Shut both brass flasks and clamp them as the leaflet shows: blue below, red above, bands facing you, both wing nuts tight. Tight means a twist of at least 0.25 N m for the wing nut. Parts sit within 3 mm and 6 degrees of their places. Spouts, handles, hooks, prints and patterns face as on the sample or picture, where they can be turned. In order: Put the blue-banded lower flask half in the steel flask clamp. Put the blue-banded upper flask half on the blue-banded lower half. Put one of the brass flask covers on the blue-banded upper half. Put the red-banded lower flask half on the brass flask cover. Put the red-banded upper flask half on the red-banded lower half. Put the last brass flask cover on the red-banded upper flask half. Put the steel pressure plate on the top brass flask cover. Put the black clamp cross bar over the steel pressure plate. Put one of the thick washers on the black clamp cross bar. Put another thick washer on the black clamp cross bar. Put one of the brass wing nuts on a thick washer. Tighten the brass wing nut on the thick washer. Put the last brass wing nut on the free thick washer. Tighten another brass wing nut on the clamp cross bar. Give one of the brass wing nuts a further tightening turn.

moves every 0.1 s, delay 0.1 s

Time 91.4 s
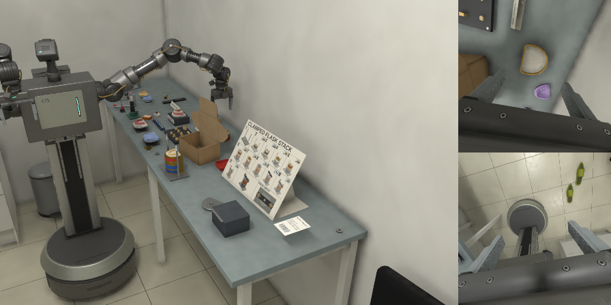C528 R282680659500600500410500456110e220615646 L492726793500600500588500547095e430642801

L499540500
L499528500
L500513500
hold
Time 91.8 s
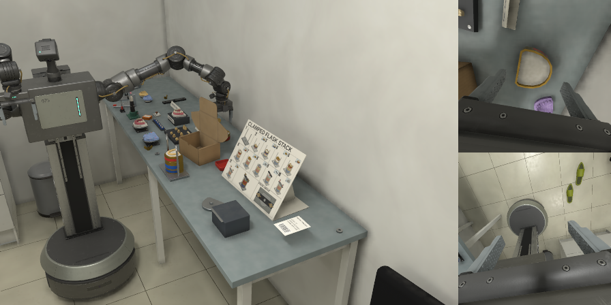C528 R282680659500600500410500456110e220615646 L493744793500600500588500547095e433652804

hold
hold
hold
L501511499
L502522497
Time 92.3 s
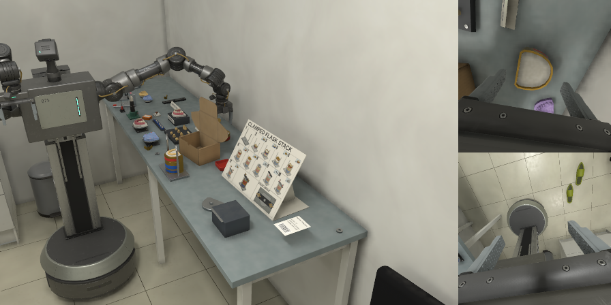C528 R282680659500600500410500456110e220615646 L493745793500600500588500547095e434652804

L502530497500501500500
L503529497
L502525499
L500520500
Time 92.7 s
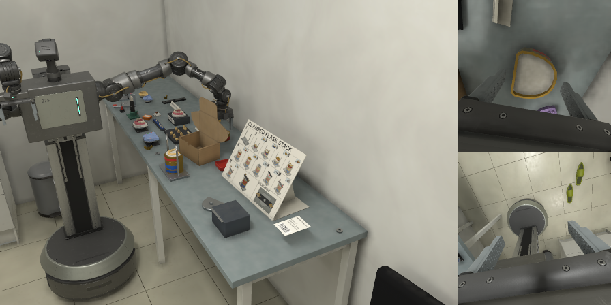C528 R282680659500600500410500456110e220615646 L493755792500600500588500547095e436659803

L500511500
hold
hold
L499500500500500500467
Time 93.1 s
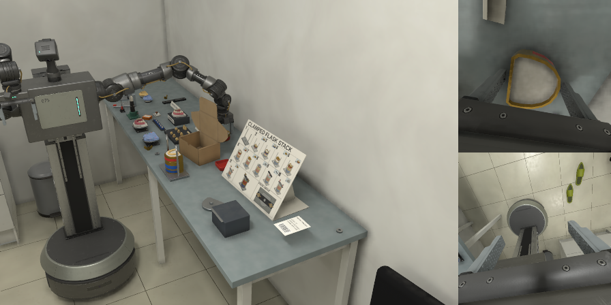C528 R282680659500600500410500456110e220615646 L494760792500600500588500547095e437663803

hold
hold
hold
hold
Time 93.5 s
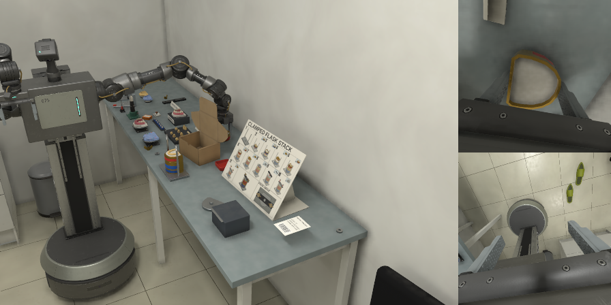C528 R282680659500600500410500456110e220615646 L493760792500600500588500547077e437663803

hold
L500486499
L500470499
L501452500
L498442500
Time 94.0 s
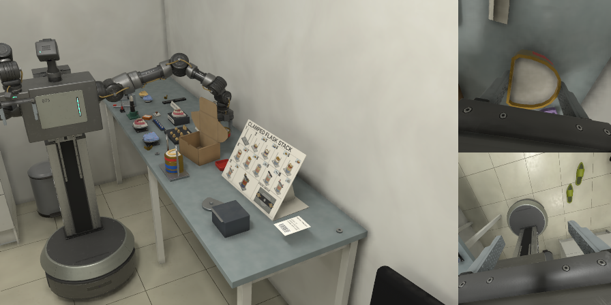C528 R283680659500600500410500456110e220615646 L494754792500600500588500547077e436660803

L498437500
L499436499
L500437500
L500438500e489464479
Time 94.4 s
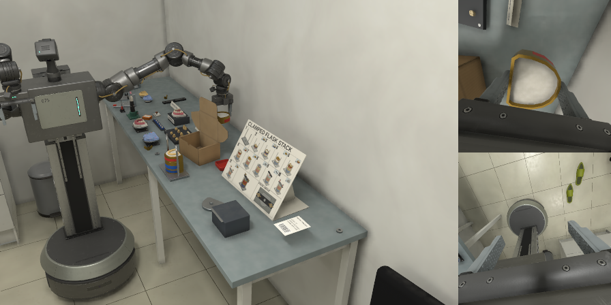C528 R282680659500600500410500456110e220615646 L493729791500600500588500547077e432646801

L500438500e489466475
L499437499e490469472
L497438497500502500500e491472470
L496439494500505500500e490474468
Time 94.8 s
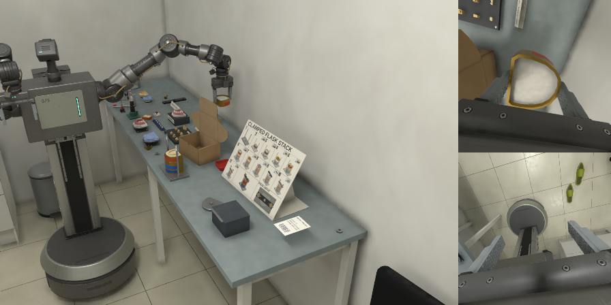C528 R282680659500600500410500456110e221615646 L493704791500600500588500547077e427632792

L492442488500512500500e487473468
L487446480501519500500e482472469
L481456470501528500500e475469476
L476468463500534500500
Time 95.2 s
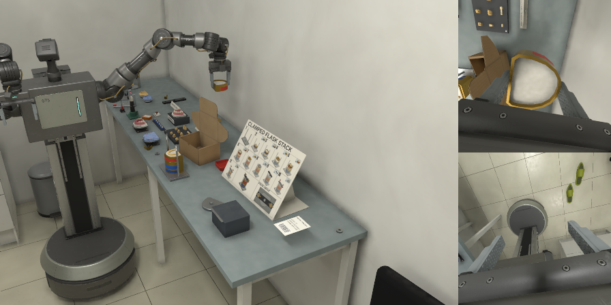C528 R283680659500600500410500456110e221615646 L490682785500600500596500528077e422621780

L474482460499538500500
L474492460499539500500
L474500460500540500500e483487504
L474503459500539500500e490493507
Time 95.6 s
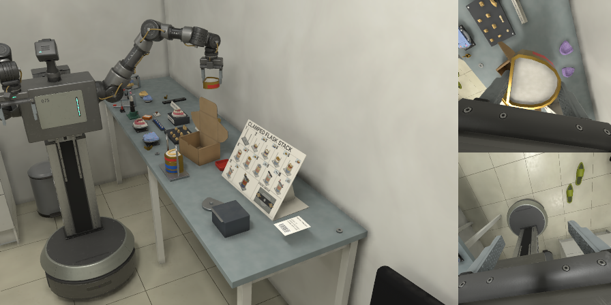C528 R282680659500600500410500456110e220615646 L480676769500600500597500475077e411610776

L474504458500539500500e494496507
L474504458500539501500e494496504
L474504459500539501500e495497501
L473504459500540500500e496497499
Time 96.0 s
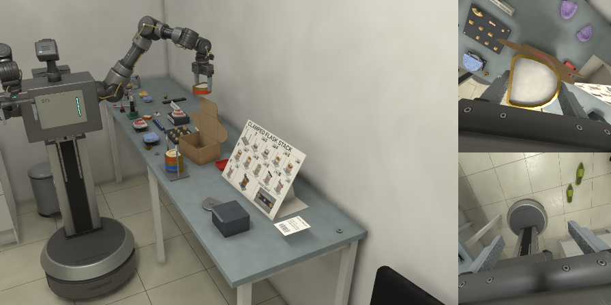C528 R282680659500600500410500456110e221615646 L469678753500600501569500428077e407607779

L473504458499540500500e497498497
L474504459499539501500e499499495
L474504459500539501500e501499491
L474504459500539500500e502500489
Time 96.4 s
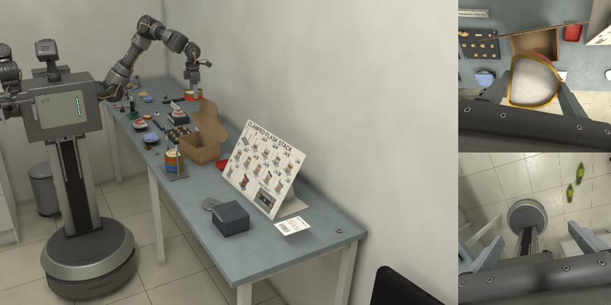C528 R282680659500600500410500456110e220615646 L458681736500600500519500402077e406606777

L474504459500539500500e503501487
L474504459499539500500e504502485
L474507459499539501500e509506484
L474511459500539501500e515511482
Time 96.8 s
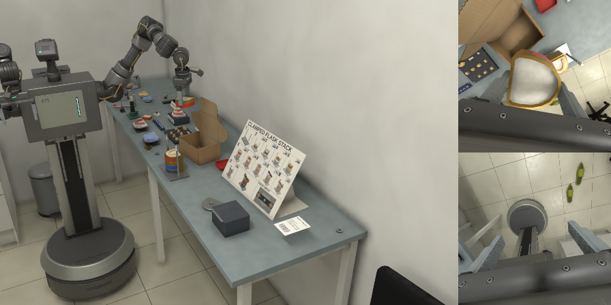C528 R282680659500600500410500456110e220615646 L448683719501600500464500407077e407607772

L475520460500538500500e520517481
L476531461500537500500e523521480
L480542468499531501500e526525481
L484548476499523501500e529530483
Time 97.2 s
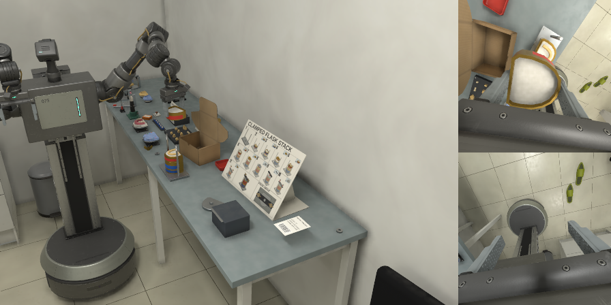C528 R282680659500600500410500456110e220616646 L438693703500600501422501437077e414613764

L490555484499515500500e528532486
L494557491500509500500e524531487
L497557496500504500500e521529489
L499554499e518527490
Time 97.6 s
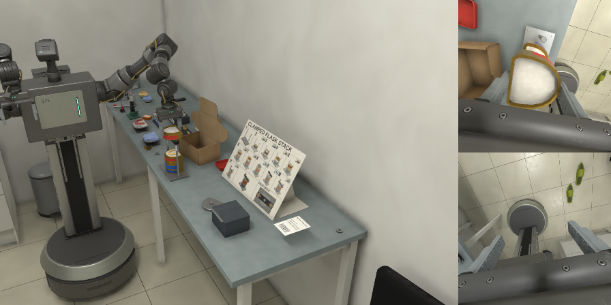C528 R282680659500600500410500456110e220615646 L434715697500600500411500455077e425625757

L500543501e513521493
L500530502
L500514502
L499504501
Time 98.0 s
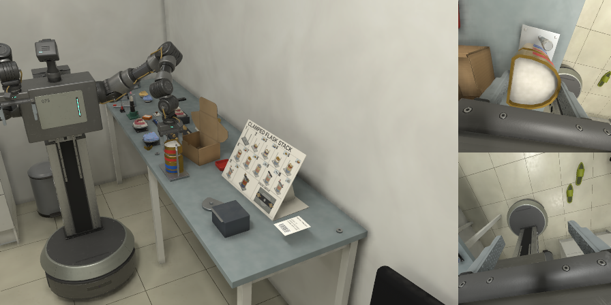C528 R282680658500600500410500456110e220616646 L434732697500600500411500455077e430634753

hold
hold
hold
L500503500
L500508500
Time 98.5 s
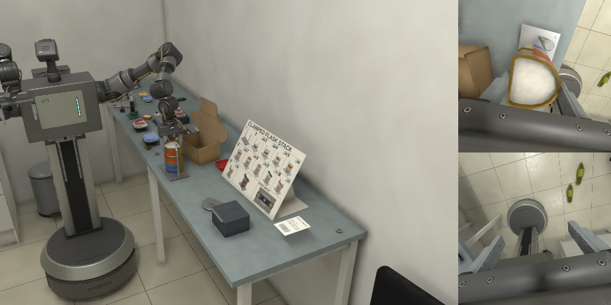C528 R282680659500600500410500456110e220615646 L434732697500600500411500455077e431635753

L500511501
L500510501
hold
L499502500
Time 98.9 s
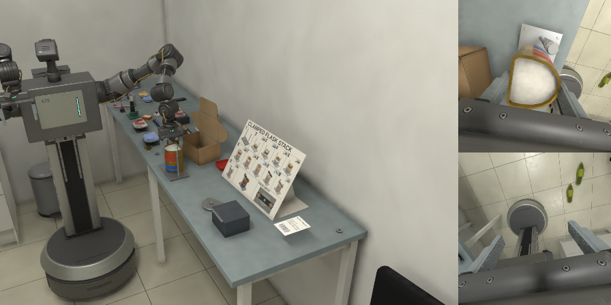C528 R282680659500600500410500456110e220615646 L434736697500600500411500455077e432637752

hold
hold
L500499500
hold
hold
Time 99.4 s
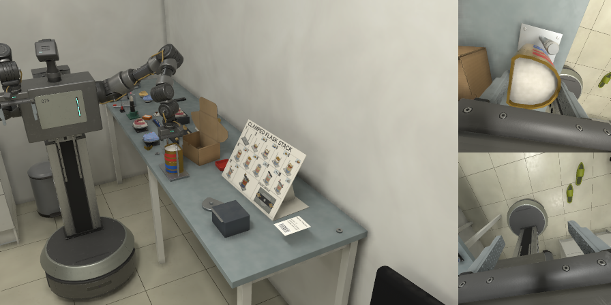C528 R282680659500600500410500456110e220616646 L434736697500600500411500455077e432637752

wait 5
L500498500500500500513
L500500500
hold
hold
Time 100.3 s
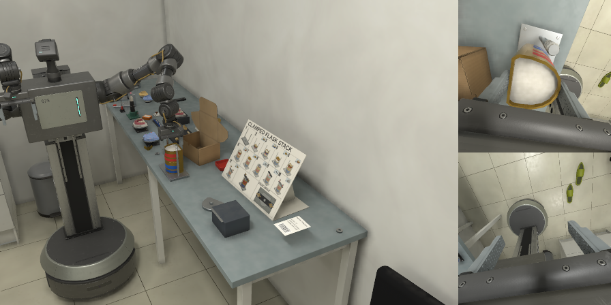C528 R282680659500600500410500456110e220615646 L434736697500600500411500455086e432637752

hold
hold
L500488500
L499475501
L499458502500498500500
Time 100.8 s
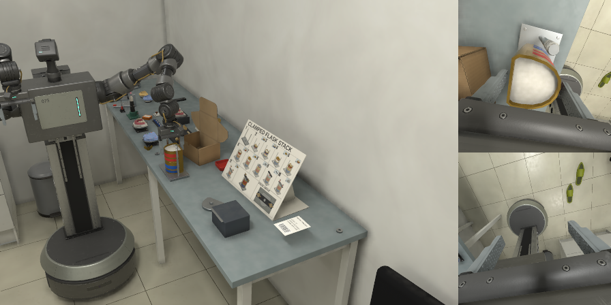C528 R282680659500600500410500456110e220615646 L434735697500600500411500455090e432636752

L499449507500496500460
L499445514500490500460
L499448523500483500460
L499457534500474500474
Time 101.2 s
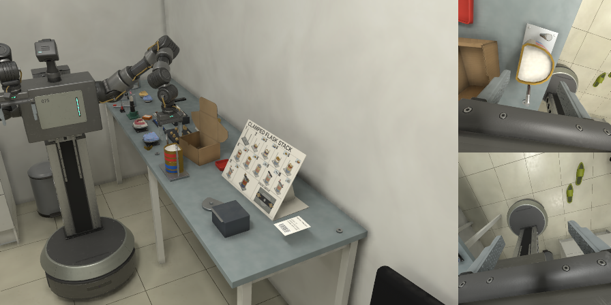C528 R282680658500600500410500456110e220615646 L434716700500600500414500449074e426626759

L499466543500467500500
L499480548501464501500e489491546
L498491550501462501500e486492546
L498498551501461500500e485494546
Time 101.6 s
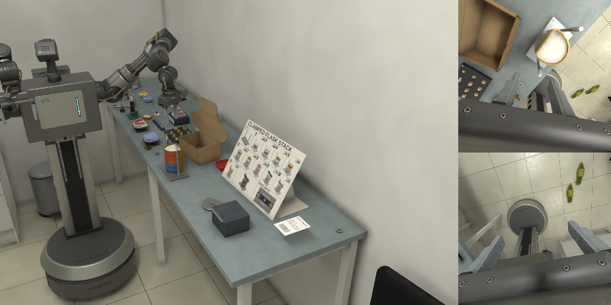C528 R282680659500600500410500456110e220616646 L433701715500600499442499418048e423622777

L497501551501461500500e484498546
L498503552501461500500e484501546
L498503551501461500500e482502544
L499503551501461500500e480502543
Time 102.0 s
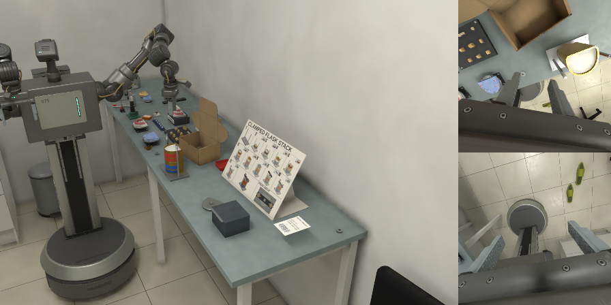C528 R282680659500600500410500456110e220616646 L433701736500600499493499400048e416621796

L499503551501461500500e478504542
L499503551501461500500e472500538
L501503550500461500500e471500534
L504502549500461500500
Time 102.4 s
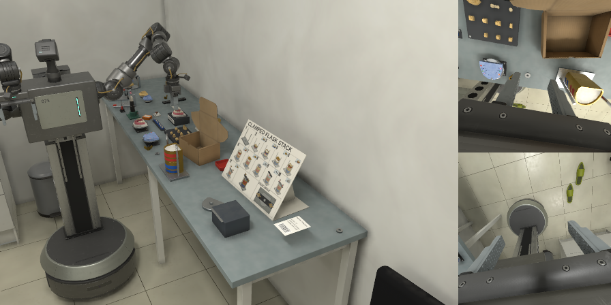C528 R282680659500600500410500456110e220616646 L433703756500600499546500411048e408622814

L506502549501461500500
L510503548501461500500
L513503547501462500500e477497515
L516502546501462500500e479494510
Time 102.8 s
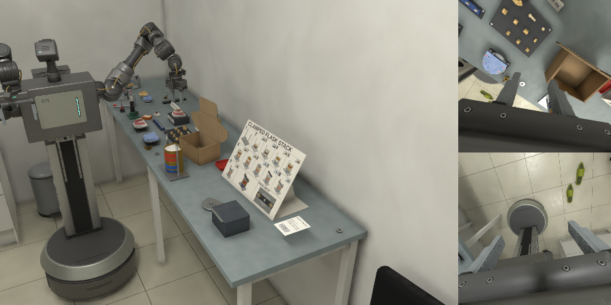C528 R282680659500600500410500456110e220616646 L435704776500600499585500448048e398625826

L517501546501461500500e485498508
L520501544501461500500
L523502544501462500500
L527503543501462500500e501498498
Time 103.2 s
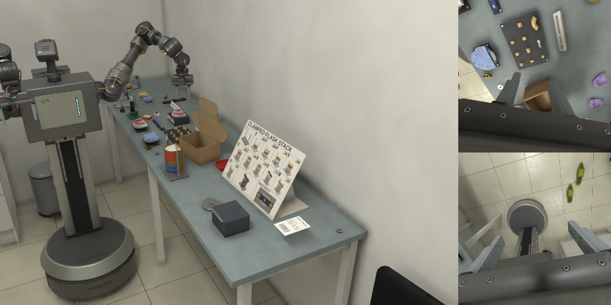C528 R282680659500600500410500456110e220616646 L442704794500600500600500500048e392625831

L528503542501462499500e504497495
L528502542501461499500e509501496
L528502542500461499500e513503494
L529503543500461500500e517503491
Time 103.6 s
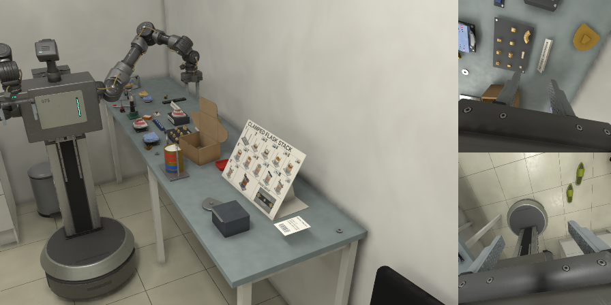C528 R282680659500600500410500456110e220616646 L453706812500600500586500551048e393625830

L529503543501462500500e521507491
L529506541501462500500e524511490
L528511541501462500500e527515490
L528520540501463499500e530524494
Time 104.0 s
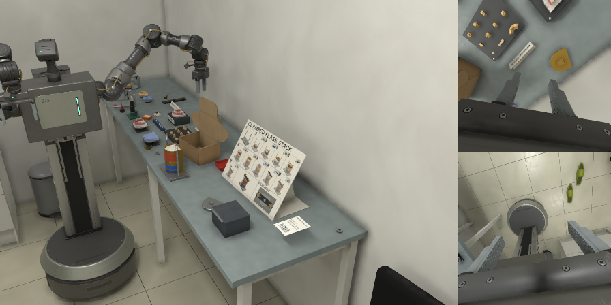C528 R282680659500600500410500456110e220616646 L464707829499600499546501589048e401628827

L527530538501465499500e532534498
L523543532500471500500
L517550524500478500500
L512556515501485500500
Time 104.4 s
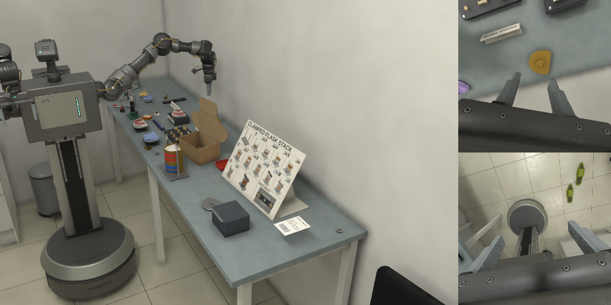C528 R282680659500600500410500456110e220616646 L474718844500600499500501600048e414640825

L507558508501491499500
L503557503
L502553500
L501542499
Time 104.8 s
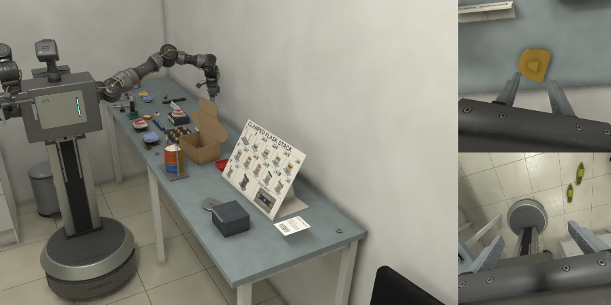C528 R282680659500600500410500456110e220616646 L477741849500600500484500599048e418656830

L501530498500500500500
L500514499
hold
hold
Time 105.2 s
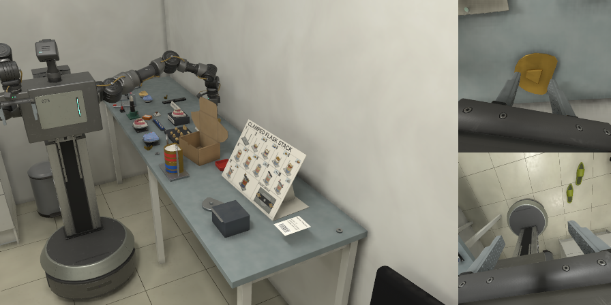C528 R282680659500600500410500456110e220616646 L478754849500600500484500599048e420664831

hold
hold
L502508499
L503515499
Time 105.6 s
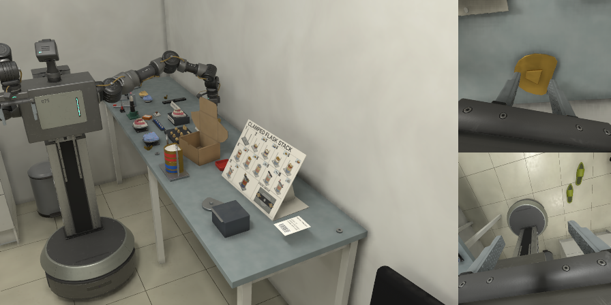C528 R282680659500600500410500456110e220616646 L477754849500600500484500599048e420664831

L503518499
L502516500501500500500
L500510500
hold
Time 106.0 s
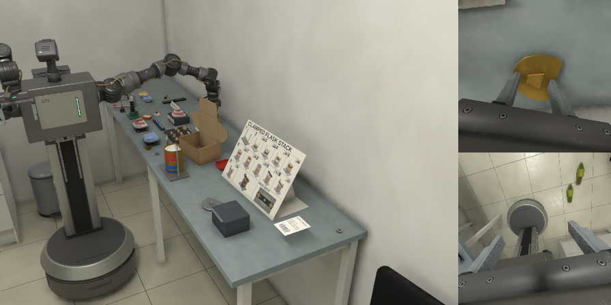C528 R282680659500600500410500456110e220616646 L479760848500600500485500599048e421668830

hold
L500499499500500500465
hold
L500500500
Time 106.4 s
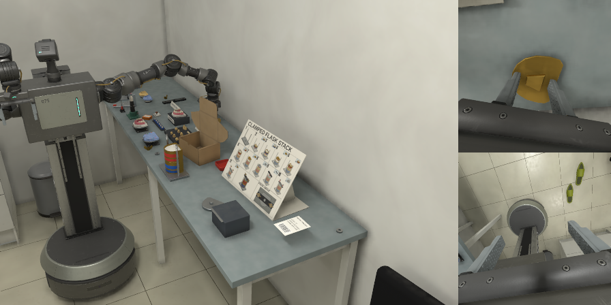C528 R282680659500600500410500456110e220616646 L478761848500600501484499599048e421669830

hold
hold
hold
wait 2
L500486500
